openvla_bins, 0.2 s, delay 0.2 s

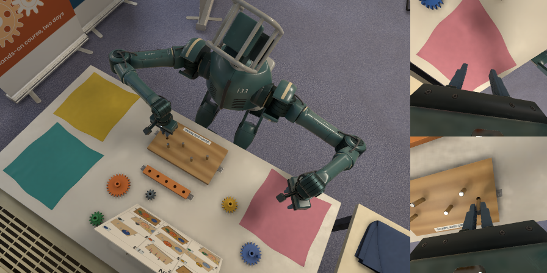R -178 -17 1184, -5 43 90, -86 -48 18, 11. L 325 243 1014, -7 43 90, -8 -90 43, 50. Base. Camera 1955, 6 -43 -90

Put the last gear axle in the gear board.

128 129 131 128 128 128 0 128 128 128 128 128 128 116 128 128 128
